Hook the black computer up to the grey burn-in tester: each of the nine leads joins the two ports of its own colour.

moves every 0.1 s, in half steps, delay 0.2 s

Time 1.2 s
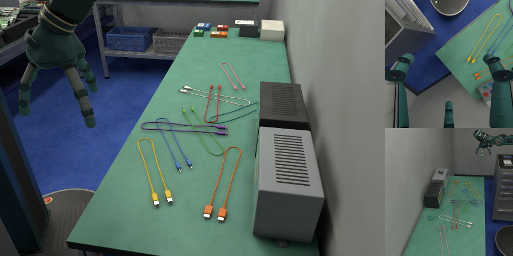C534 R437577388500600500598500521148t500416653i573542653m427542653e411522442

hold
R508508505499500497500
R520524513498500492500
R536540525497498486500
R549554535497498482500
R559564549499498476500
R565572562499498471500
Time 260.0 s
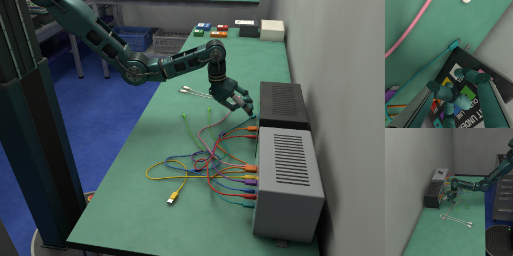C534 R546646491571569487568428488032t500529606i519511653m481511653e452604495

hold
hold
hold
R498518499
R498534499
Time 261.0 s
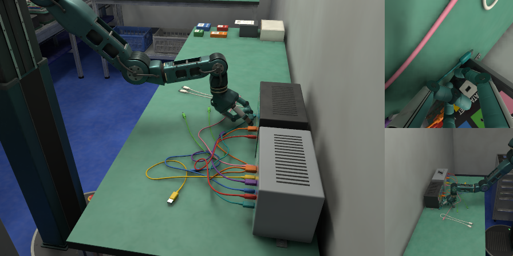C534 R547656491571570487568428488032t500529606i519511653m481511653e453604495

R468502506
R461502506i499500499
R460502508
R460502508i499499498m500500499
R465500506i500500499
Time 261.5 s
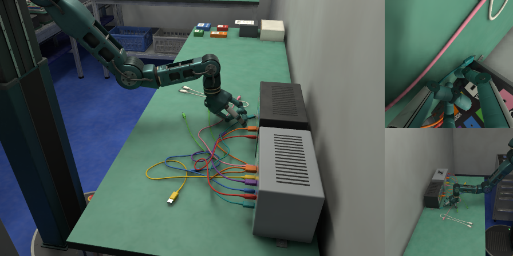C534 R539656493571569487568428488032t500529606i519511652m481511653e445610495

R482490503i501500500
R500476500
R508464498
R506462499i500500501m500500501
R503474499
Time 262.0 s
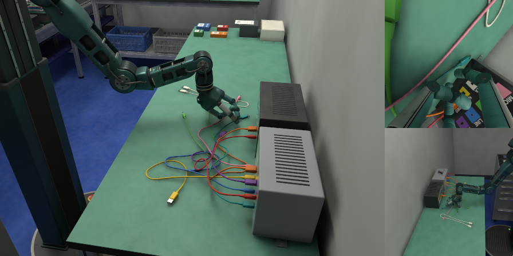C534 R536652493571569487568428488032t500529606i519511652m481511652e442611495

R500490500
hold
hold
R502486504500492500500
R506470509498480499500
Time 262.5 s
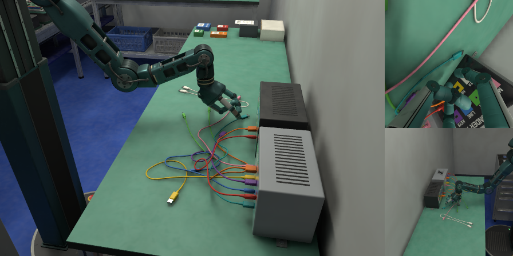C534 R536648493571570487568428488032t500529606i519511653m481511653e443611495

R511470509499466497500
R512478510500450496500
R516488512500438496500
R519496514500432496500
R518508513502440497500
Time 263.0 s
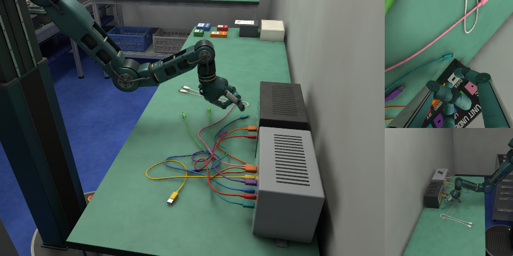C534 R539642497572568515566426514032t500529606i519511653m481511653e446609492

R514518511502454497500
R511526509501474498500
R504530505500490500500
R499520502
hold
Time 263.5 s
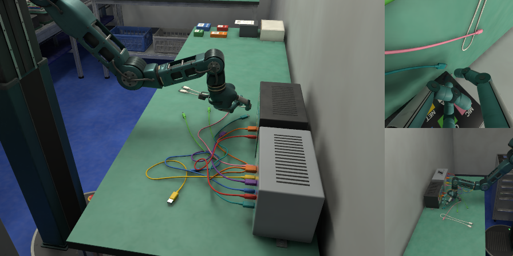C534 R542647500564566540556425535032t500529606i519511653m481511653e450606489

R500500500
hold
R502502501500502500500
R502514501500506500500
R501526503500510500500
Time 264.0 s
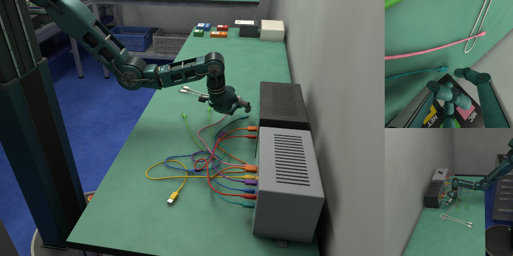C534 R542648500564566540556425535032t500529606i519511653m481511653e450606489

R502530501
R502528501
R500524500
R498516499
R498508499
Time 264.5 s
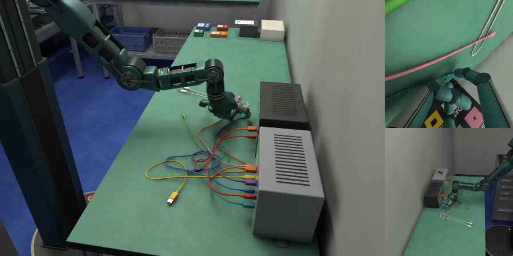C534 R543656501566566537557425532032t500529606i519511653m481511653e449606489

hold
hold
Rm500500499
hold
R500500500m501500499
hold
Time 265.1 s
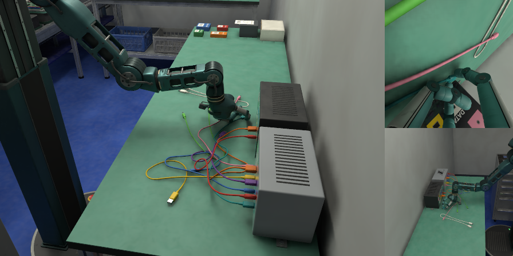C534 R542657501566566537557425532032t500530606i519511653m481511652e449607489

Ri500500499
Rm500500501
hold
hold
Ri500500501
R500498500m499500500
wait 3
Ri495497500m505497500
hold
hold
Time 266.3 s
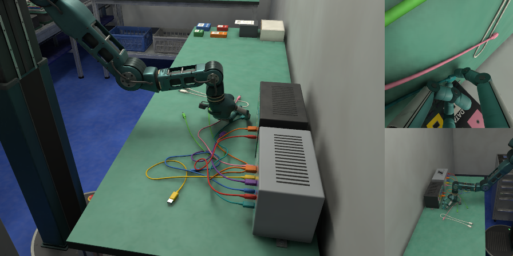C534 R542656501566566537557425532031t500529606i518510653m482511653e449607489

Ri496498499
Ri495497498m504498499
Ri493496497m505497498
Ri493496497m506496498
Ri492495496m507496497
Rm508496496
Rm508495496
Rm509495495
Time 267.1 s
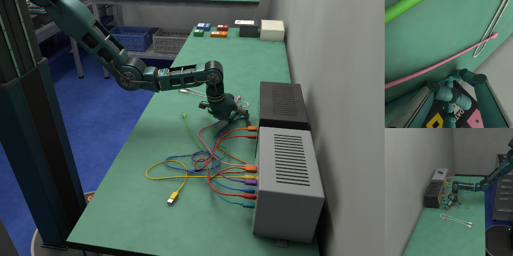C534 R542656501566566537557424532025t500529606i514508653m486508653e449607489

Ri492495495
R500498500
R499480497
R500456496
R500430488
R502410478499500497500
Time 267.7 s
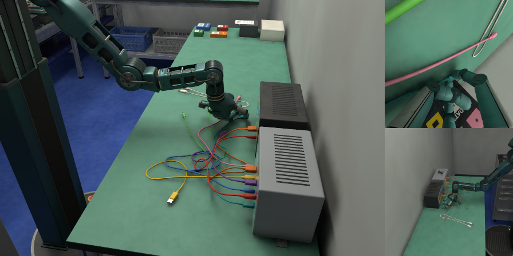C534 R542654501566566537557425532024t500529606i514508652m486508652e449607489

R503398462501498491500
R502394447501498484500
R503400428499498483500
R504412411499496487500
R506436393497496493500
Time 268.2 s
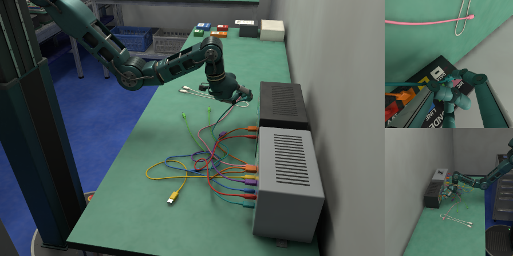C534 R543627490571560537551420533024t500529606i514508652m486508652e451604483

R506458381497496498500
R508476375498496506500
R508490375500496512500
R507500391502496515500
R505508413502498515500
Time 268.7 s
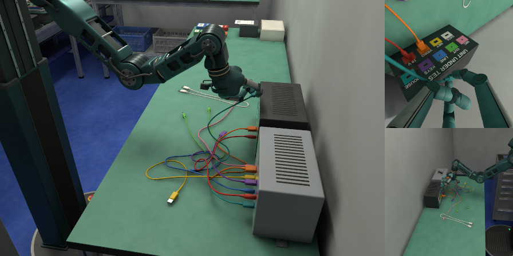C534 R544614459570560539548420536024t500529606i514508652m486508652e458591464

R504516446501500510500
R501524472
R500524488
R499520497499502502500
R500516500
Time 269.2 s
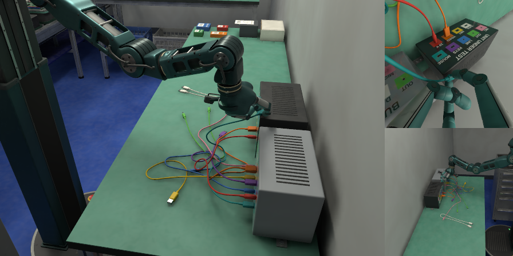C534 R545618442563565542554424536024t500529606i514508652m486508652e462580456

R500516500
R500518500
R499518502
hold
Ri499499501m500500501
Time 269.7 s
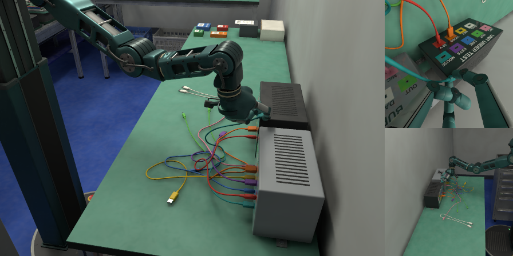C534 R545619442564565541554424536025t500529606i515508652m486508652e462580456

R501508503
R501502503i498499502m500500502
R503494502i496498501m502499501
R503492502i495497499m504498499
R502494504i494497497m505497497
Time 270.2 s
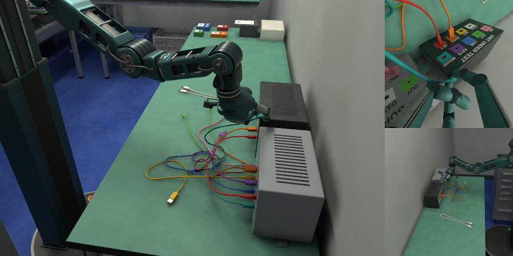C534 R545619441563565541555424536026t500529606i515509654m485509654e462580456

Ri495497495m506496495
R500498500i497498495m507496494
Ri498499496m507496494
Ri497498495
Ri485492494m515491493
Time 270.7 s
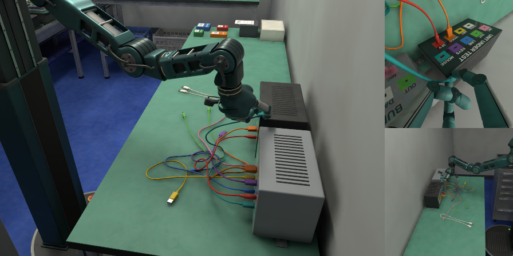C534 R545618442563566541555425536025t500529606i515509652m487508651e462580456

Ri482489491m516491492
hold
hold
hold
hold
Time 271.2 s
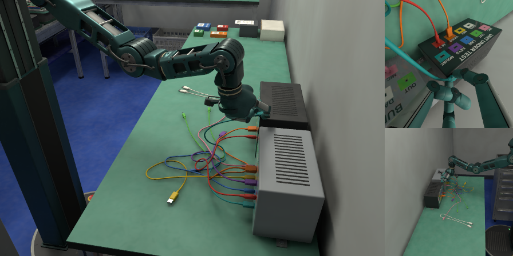C534 R545618442563566541555425536024t500529606i516509652m489506651e462580456

Rm515492492
hold
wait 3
R480492490
R463484484498502496500
R460488492497510486500
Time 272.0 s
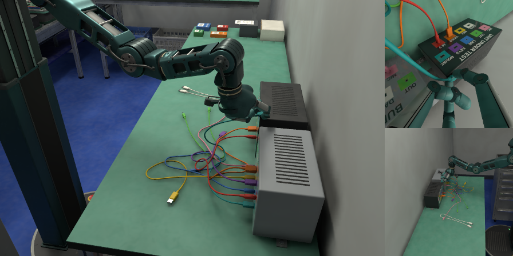C534 R545618442563566541555425536024t500529606i516509652m489506651e461581456

R464494508493520477500
R465502525494536475500
R466508540501552479500
R467530548507560488500
R470562547512562500500
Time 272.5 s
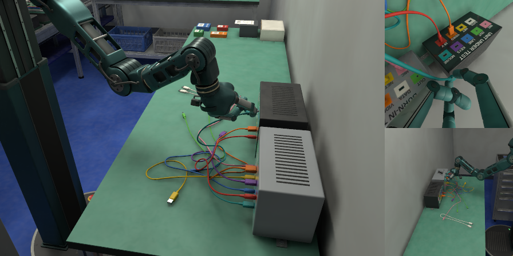C534 R535616442580556522550418527024t500529606i516509652m489506651e446603465

R488572535513548513500
R514560516511524524500
R528542501510508525500
R528522496506502520500
R518508497504500512500
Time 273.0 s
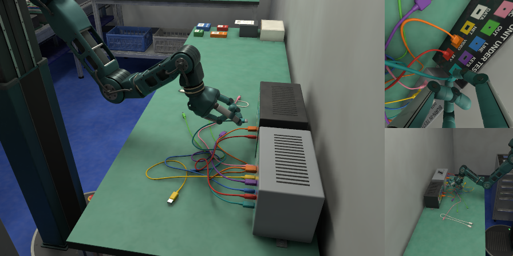C534 R532631451578563494563422498024t500529606i516509652m489506651e444608475

R507500500
hold
hold
hold
R506502499498506499500
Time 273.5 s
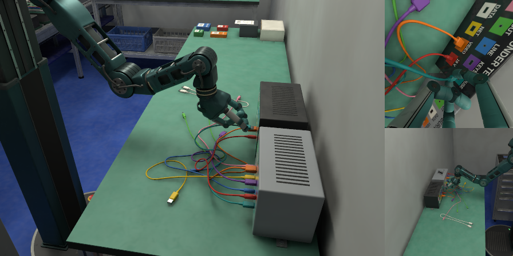C534 R535633450573568496568427495023t500529606i516509652m489506651e448605473

R513502499498512496500
R512500500
R510500499
R508498495
R505498496
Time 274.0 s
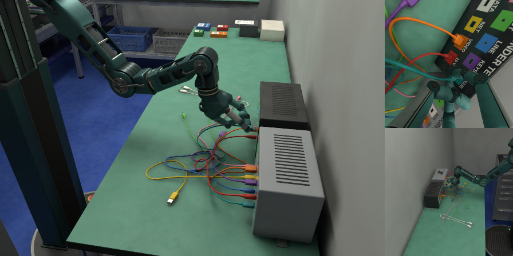C534 R538634450574567491567426492024t500529606i516509652m489506651e449604474

R504500500
R504500505
R505500503
R507500497
R508500495
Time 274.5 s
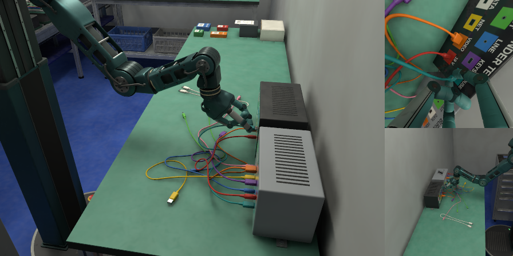C534 R539634450574567491567426492024t500529606i516509652m489506651e449604474

R509500496
hold
hold
R515500498
R522500495
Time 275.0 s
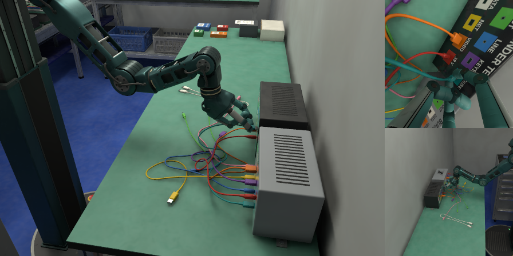C534 R539634450573567492567426492023t500529606i516509652m489506651e450603474

R528500494
R528502494
R519502496
hold
R508500498m513493493
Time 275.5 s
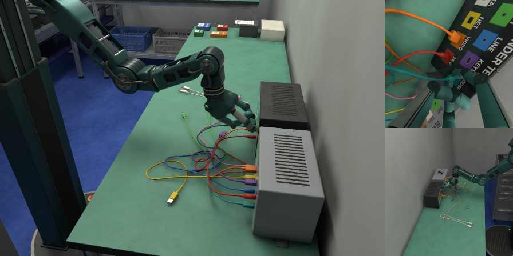C534 R541634449573567492567426492023t500529606i516509652m490506650e452601473

R503500499
R503502499
hold
R504500498
hold
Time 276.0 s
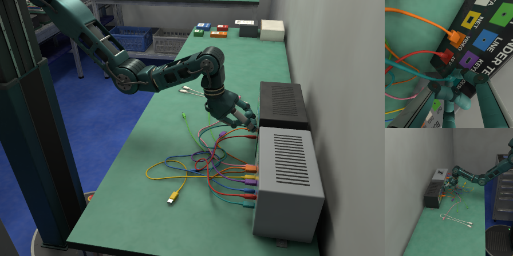C534 R541634449574567491567426493023t500529606i516509652m490506651e451602474

hold
Ri504502500m494503499
Ri511506500m490506499
Ri511506499m490506499
Ri511506499m490506498
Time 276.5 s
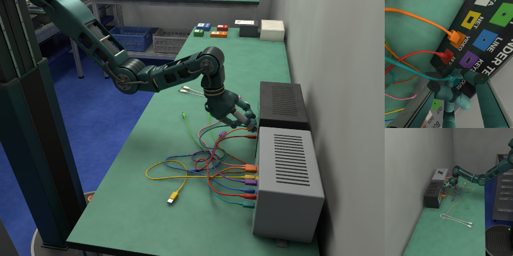C534 R541634449574567491567426493026t500529606i518510652m488507650e452602474

Ri502501500m493504501
Ri498499502m497502502
Ri491495502
Ri490494502m501500502
Ri493496500m501500502
